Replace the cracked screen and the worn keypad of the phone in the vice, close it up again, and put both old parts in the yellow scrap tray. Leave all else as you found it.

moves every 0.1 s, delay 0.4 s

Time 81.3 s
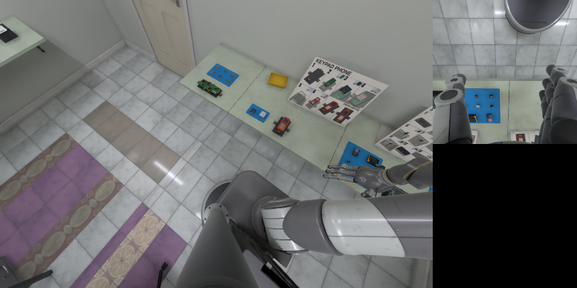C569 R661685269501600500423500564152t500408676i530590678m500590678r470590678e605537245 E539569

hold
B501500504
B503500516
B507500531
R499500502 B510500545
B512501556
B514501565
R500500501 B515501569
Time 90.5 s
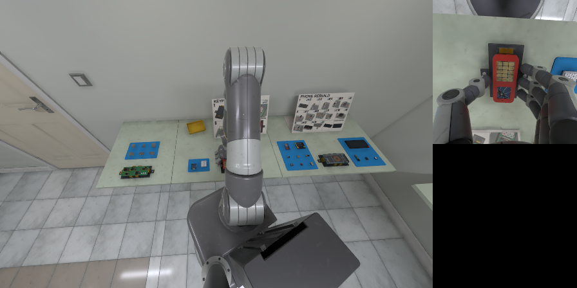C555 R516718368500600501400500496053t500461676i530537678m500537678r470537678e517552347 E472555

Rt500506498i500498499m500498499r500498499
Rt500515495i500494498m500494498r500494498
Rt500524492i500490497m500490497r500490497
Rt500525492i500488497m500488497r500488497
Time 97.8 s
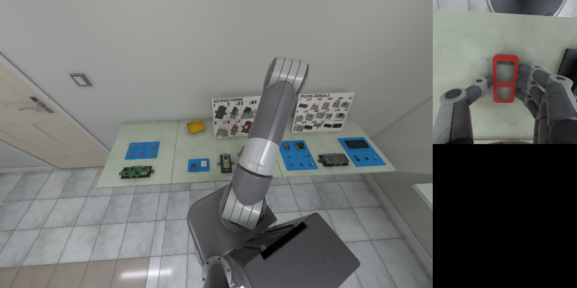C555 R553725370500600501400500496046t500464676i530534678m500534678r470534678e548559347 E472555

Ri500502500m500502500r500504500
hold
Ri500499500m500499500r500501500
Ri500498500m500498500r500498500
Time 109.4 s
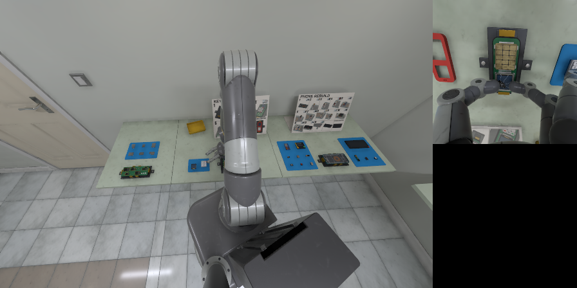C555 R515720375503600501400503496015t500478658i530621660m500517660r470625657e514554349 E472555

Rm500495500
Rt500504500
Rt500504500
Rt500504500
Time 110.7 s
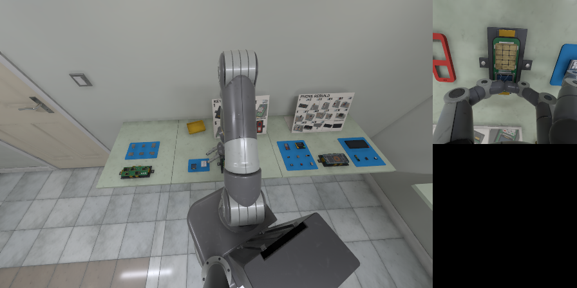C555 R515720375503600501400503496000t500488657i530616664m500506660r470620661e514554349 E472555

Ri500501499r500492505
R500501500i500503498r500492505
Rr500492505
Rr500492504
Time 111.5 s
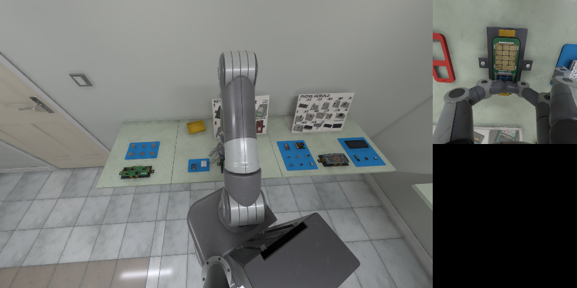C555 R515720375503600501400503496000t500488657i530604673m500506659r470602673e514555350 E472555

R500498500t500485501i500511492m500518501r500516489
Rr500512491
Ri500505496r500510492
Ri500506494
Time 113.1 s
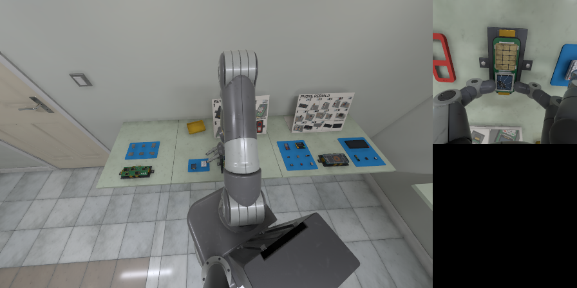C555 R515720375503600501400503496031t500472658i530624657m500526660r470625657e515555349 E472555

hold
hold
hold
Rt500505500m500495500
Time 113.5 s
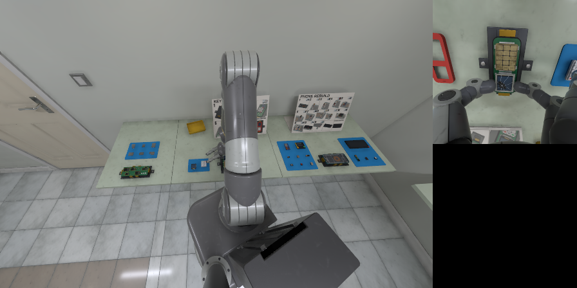C555 R516720375502600501400502496031t500472658i530625657m500526660r470625657e515555350 E472555

hold
Rt500505500m500495500
Rt500501498i500499501m500497498r500499501
Rt500503497i500494505m500494497r500494505
Rt500504497i500493506m500493496r500493506
Ri500493506r500493506
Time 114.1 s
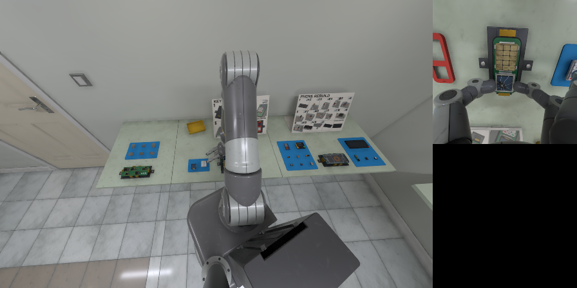C555 R516720376502600501400502496029t500473659i530625657m500525661r470625657e515555350 E472555

Rt500505498i500492506r500492506
Ri500492506r500492506
Ri500492506r500492506
Ri500492505r500492505
Ri500492505r500492505
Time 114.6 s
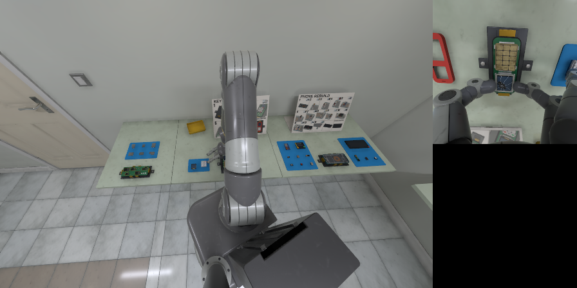C555 R516721375502600501400502496029t500472658i530619662m500524660r470619662e515555350 E472555

Ri500492505
R500499500i500492504r500493504
hold
R500499500
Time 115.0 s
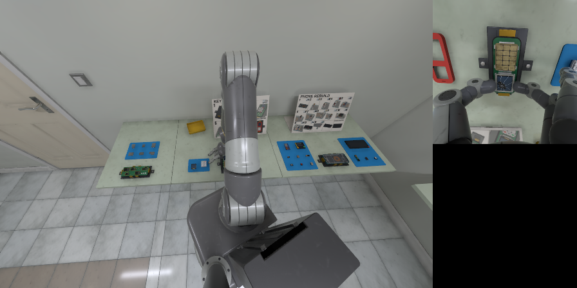C555 R516721375502600501400502496029t500472658i530608670m500524660r470608670e515555350 E472555

R500498500i500496502m500493498r500497501
R499497500
R500497500i500496502r500498501
R500497500t500506497r500497501
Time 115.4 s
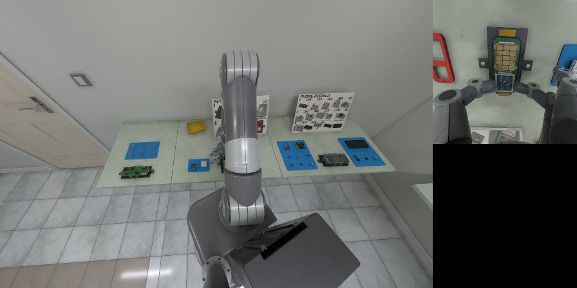C555 R516720375502600501400502496029t500473659i530599675m500524660r470600674e515555350 E472555

R500498499
R500498499
R500497500
hold
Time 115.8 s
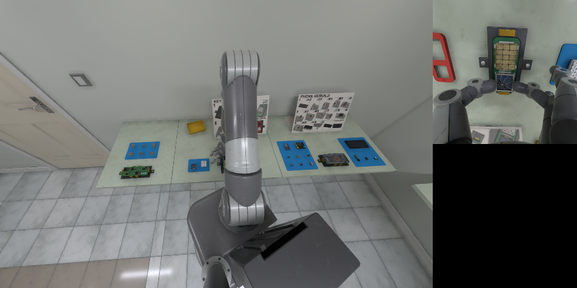C555 R516719376502600501400502496028t500473659i530595676m500524660r470598675e515554349 E472555

R500498500
hold
hold
hold
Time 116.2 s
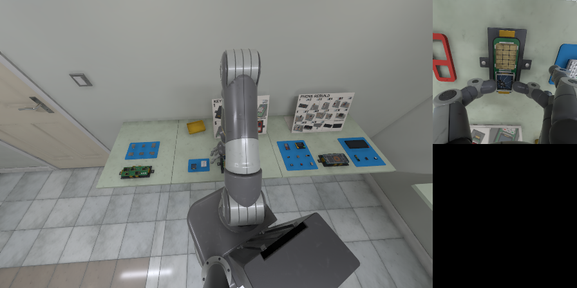C555 R515718375502600501400502496028t500473658i530595677m500524661r470595676e515553348 E472555

R500498498
R500496496
R500496493
R500498490
R501500487
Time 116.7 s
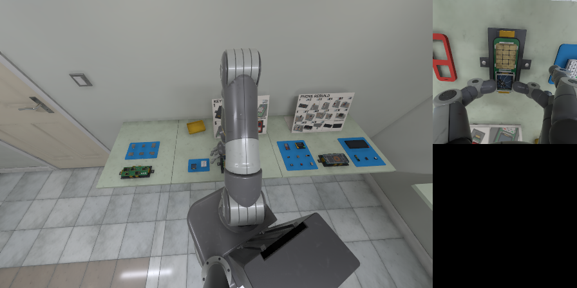C555 R515718375502600501400502496028t500473658i530595677m500524661r470595676e515553348 E472555

R501501486
R501500485
R501500486
R501501488
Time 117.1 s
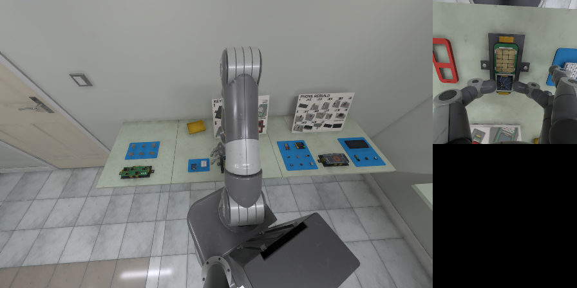C555 R515717372502600501400502496028t500473658i530595677m500524661r470595676e515551346 E472555

R501501490
R500502494
R500503497
hold
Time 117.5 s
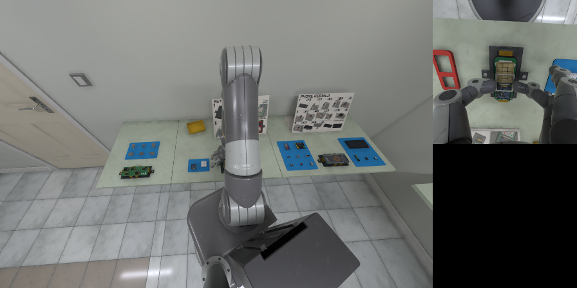C555 R516717366502600501400502496028t500473658i530595677m500524661r470595676e515550345 E472555

hold
R500500500
hold
hold
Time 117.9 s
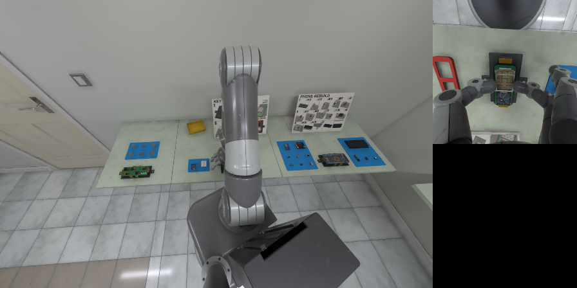C555 R516718363502600501400502496028t500473658i530595677m500524661r470595676e514551346 E472555

R501501500
hold
R500502500
R500503500
hold
R500501500
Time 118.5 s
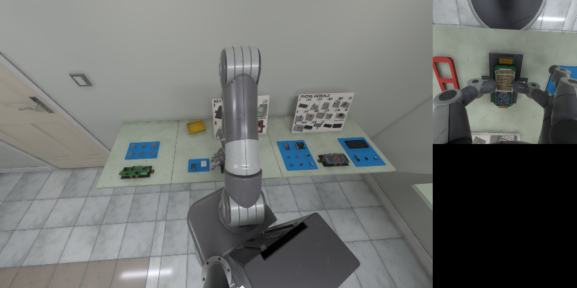C555 R516718363502600501400502496028t500473658i530595677m500524661r470595676e515551346 E472555

R499501500
R499501500
R500501500
hold
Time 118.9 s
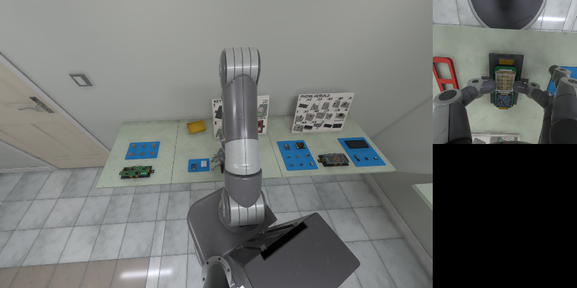C555 R516719363502600501400502496028t500473658i530595677m500524661r470595676e514552347 E472555

hold
Rt500504498m500494497r500499500
Rt500501499m500498499r500499500
Rt500499500m500501500r500501500
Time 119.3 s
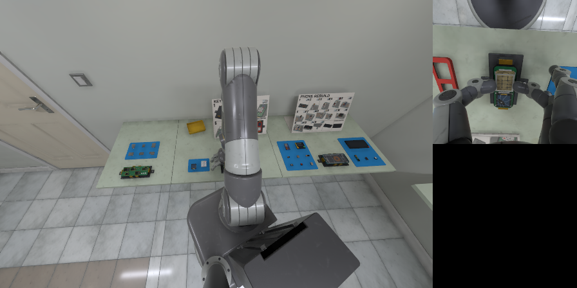C555 R516719363502600501400502496028t500473658i530595677m500524661r470595676e514552347 E472555

R500501500t500498500m500502500r500501500
hold
hold
Ri500511494r500511494
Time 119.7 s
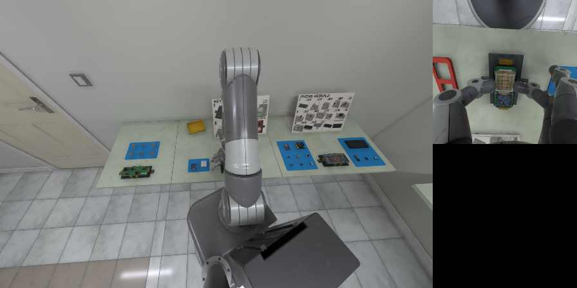C555 R516720363502600501400502496029t500473658i530595677m500525660r470595676e514552347 E472555

Ri500517491r500517491
Ri500520488r500517490
Ri500516489r500516489
R500498500t500501500i500513490r500513490
R500495500i500510492r500510492
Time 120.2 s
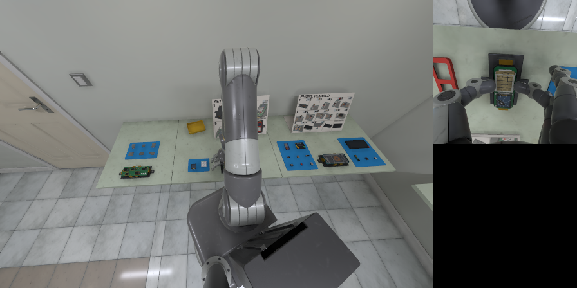C555 R516720363502600501400502496032t500471658i530599674m500526660r470600674e514552347 E472555

R500493500r500506495
R500492502r500503497
R499494507
R498497511i500501499
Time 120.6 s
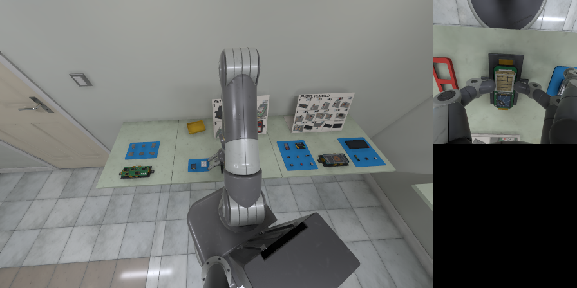C555 R516719363502600501400502496032t500471658i530620661m500526660r470620661e514551346 E472555

R498500513
R499500513
R500500514
R500500513
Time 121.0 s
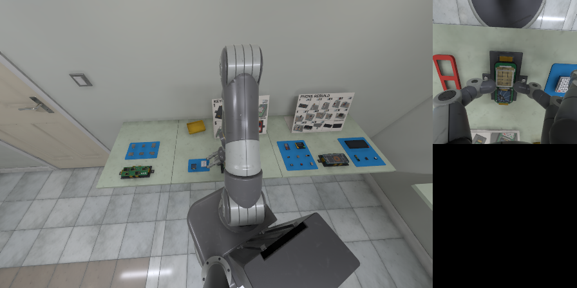C555 R516716365502600501400502496031t500472658i530624658m500526660r470624657e515550345 E472555

R499501512
R499502511
R499505507
R500507503
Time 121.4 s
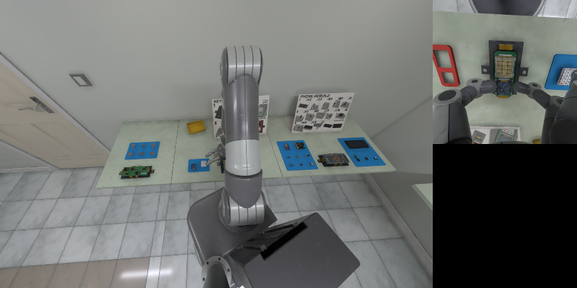C555 R516716371502600501400502496031t500472658i530624657m500526660r470624657e515551346 E472555

R500507501
R500505501
hold
R501501500
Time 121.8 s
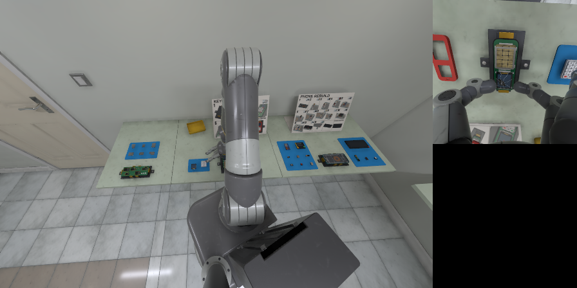C555 R515718375502600501400502496031t500472658i530624657m500526660r470624657e515553348 E472555

R501502500
R500503500
hold
R500500500
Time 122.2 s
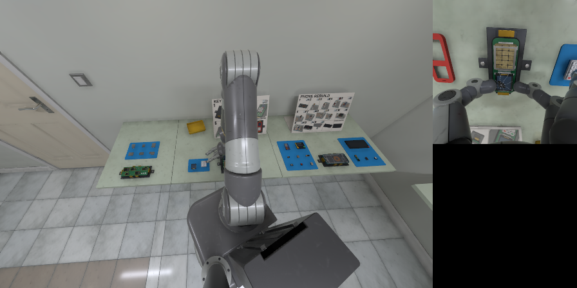C555 R515720375502600501400502496031t500472658i530624657m500526660r470624657e515554349 E472555

hold
hold
hold
R501499500
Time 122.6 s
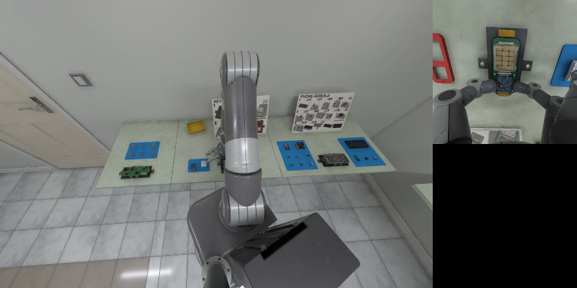C555 R515721375502600501400502496031t500472658i530624657m500526660r470624657e515555350 E472555

hold
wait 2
Rt500505500m500495500
hold
Rm500495500
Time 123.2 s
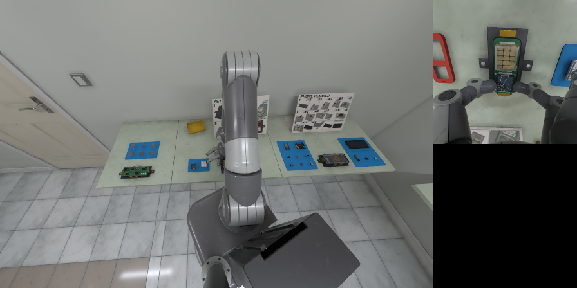C555 R516720375502600501400502496031t500472658i530624657m500526660r470624657e515555350 E472555

Rt500499499m500499499
Rt500500498i500499501m500496498r500499501
Rt500502498i500493506m500493497r500495504
Rt500504498m500492497r500493506
Ri500492506r500492506
Rt500506498i500492506m500492497r500492506
Ri500492506r500492506
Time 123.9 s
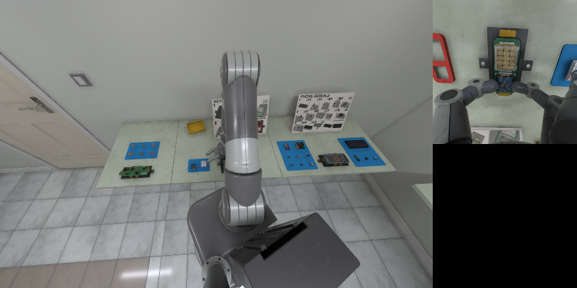C555 R516720375502600501400502496026t500474658i530624657m500523660r470624657e515555350 E472555

Ri500492505r500492505
Ri500492505r500492505
Ri500492505m500491496r500492505
Ri500492505r500492505
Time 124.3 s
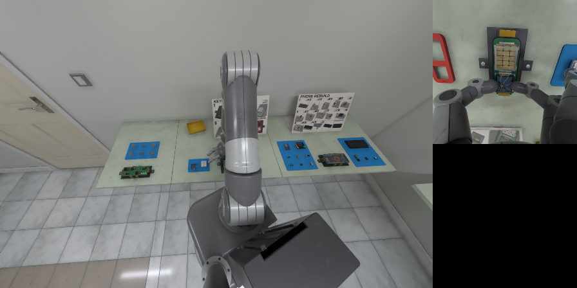C555 R516720375502600501400502496026t500474658i530614665m500523660r470615664e515555350 E472555

R500499500i500492505r500492504
Ri500494503r500492504
R500499500r500493504
R500499500
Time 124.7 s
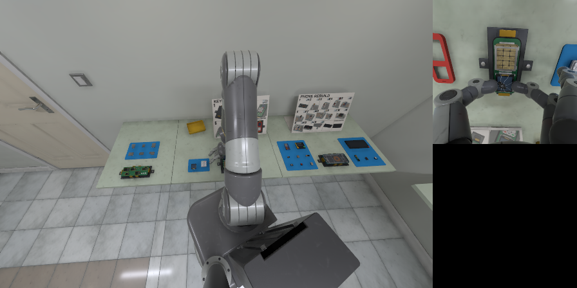C555 R516720375502600501400502496026t500474658i530605671m500523660r470605671e515555350 E472555

Ri500497501
R499499500
hold
R500499499
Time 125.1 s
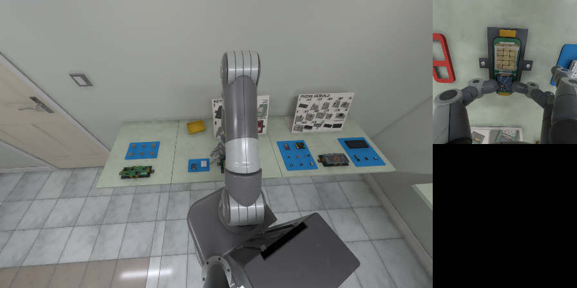C555 R516720375502600501400502496026t500474658i530598675m500523660r470597675e515555349 E472555

R501498499
R501497500
R500497500
R500496500
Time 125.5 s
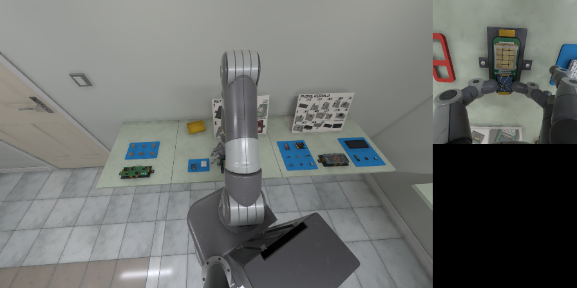C555 R515720375502600501400502496026t500474658i530595676m500523660r470595677e515554349 E472555

R501495500
R501496500
hold
hold
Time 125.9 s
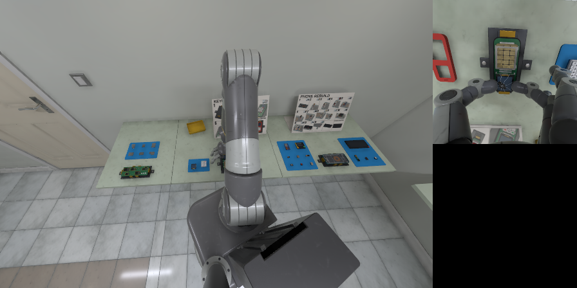C555 R516719375502600501400502496026t500474658i530595676m500523660r470595677e516553348 E472555

hold
R499494500e498495495
R498487501
R495482504
R490481509
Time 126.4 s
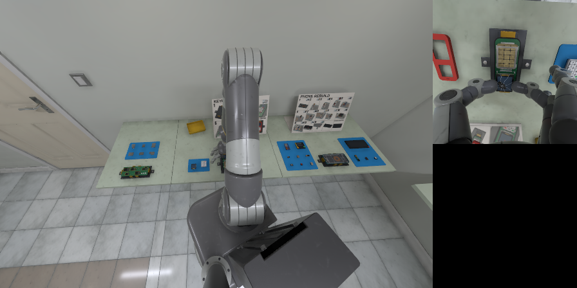C555 R516717375502600501400502496026t500474658i530595676m500523660r470595677e516552347 E472555

R481488517500498501500
R472495523500496503500
R467499526500496503500
R466499528501496503500e487509508
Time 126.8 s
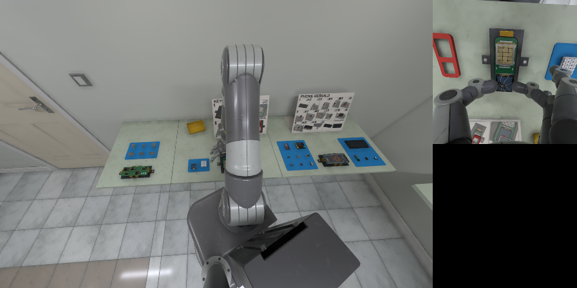C555 R514711377502600501400502496026t500474658i530595676m500523660r470595677e515547343 E472555

R465500528501496503500
R466500529501496503500
R466500529502495503500
R464500528502495503500
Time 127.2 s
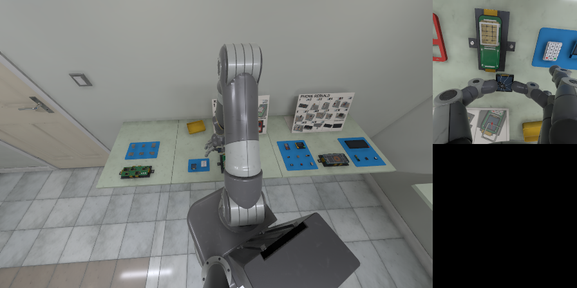C555 R502709387499600502400499491026t500474658i530595676m500523660r470595677e511550345 E472555

R464500528501496503500
R465499529501496503500
R465498530502496503500
R466498532502495503500
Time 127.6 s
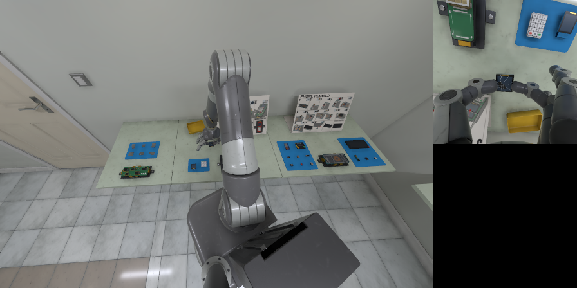C555 R486709400495600503401495484026t500474658i530595676m500523660r470595677e506556349 E472555

R469500536502496503500
R475502541502497503500
R483503544502498503500
R488504545502499503500
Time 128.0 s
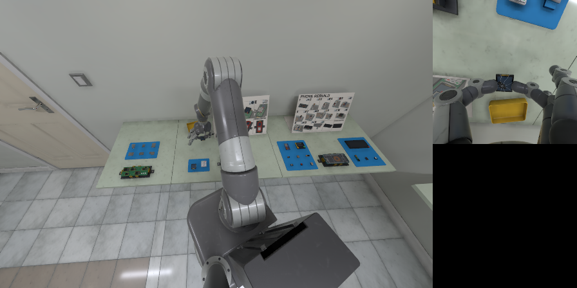C555 R471708413491599504403492477026t500474658i530595676m500523660r470595677e502563354 E472555

R489504544502498503500
R489504543502498503500
R490504541502498503500
R491505538502498503500
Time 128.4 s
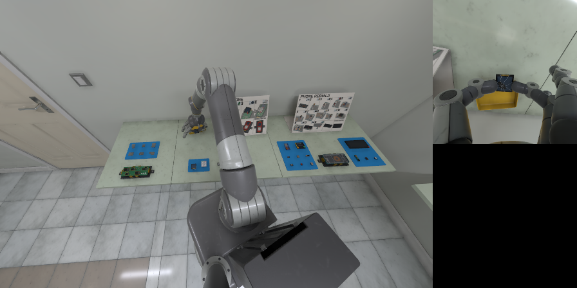C555 R461709431487599505404489473026t500474658i530595676m500523660r470595677e501576362 E472555

R493510529
R496515518
R497515509
R498511504
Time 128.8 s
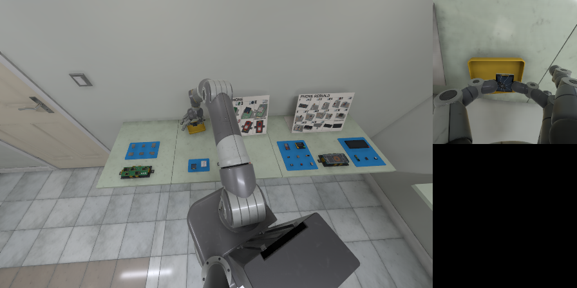C555 R456711450483598506406485470026t500474658i530595676m500523660r470595677e500592368 E472555

R500506502
hold
R500500500
hold
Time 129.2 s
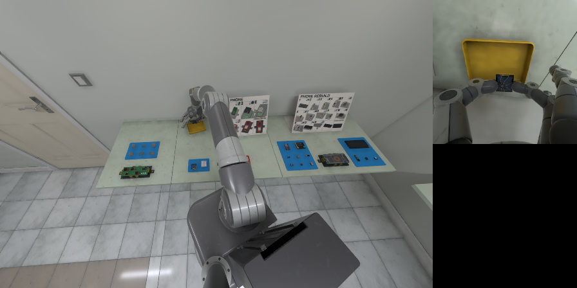C555 R454716457482598507406484469026t500474658i530595676m500523660r470595677e498602370 E472555

hold
R500502500
R500504500
R500506500
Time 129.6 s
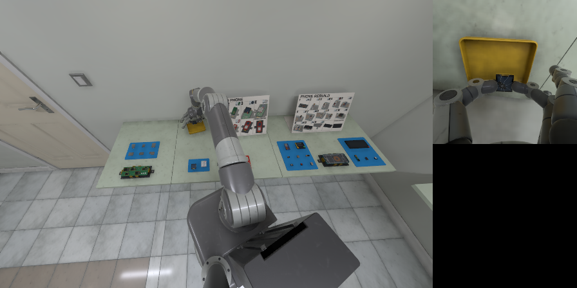C555 R454718457481598507406485469026t500474658i530595676m500523660r470595677e498603370 E472555

R499507500
R499508499
R500510499
R501511499
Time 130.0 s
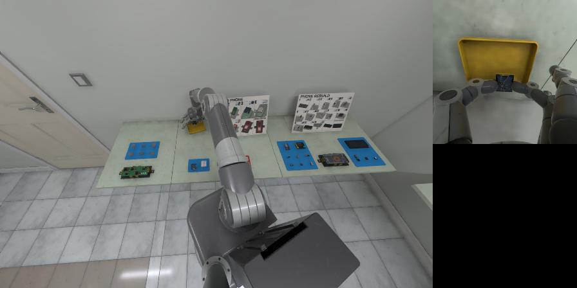C555 R454719457481598507406485469026t500474658i530595676m500523660r470595677e498604370 E472555

R501511499
R500509500
R500507500
R500506499
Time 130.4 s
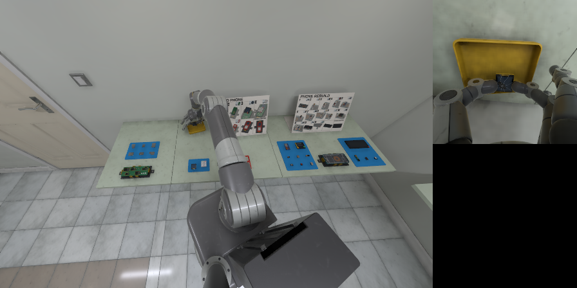C555 R454724457481598507406485469026t500474658i530595676m500523660r470595677e498607371 E472555

R500504499
hold
hold
Rt500504499m500493497
